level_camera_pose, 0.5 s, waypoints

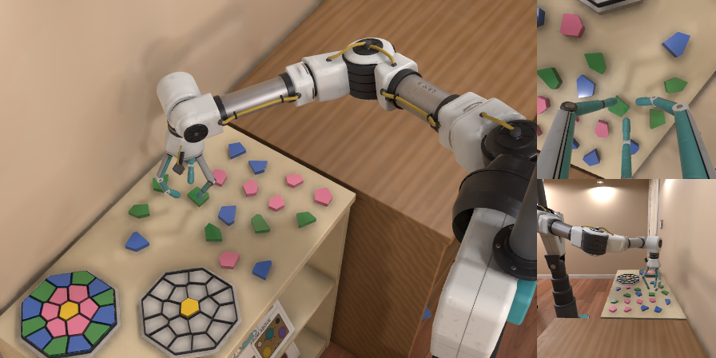R -163 1375 1066, -1 100 0, -83 -1 56, 40, tips 0 -27 200, 23 13 199, -23 13 199. Base. Camera 1418, 1 78 62, 100 -1 0
R459844516499600500417499556040t500500500i500500500m500500500 B500500500

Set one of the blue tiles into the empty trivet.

R458846546498600501410497544040t500501500
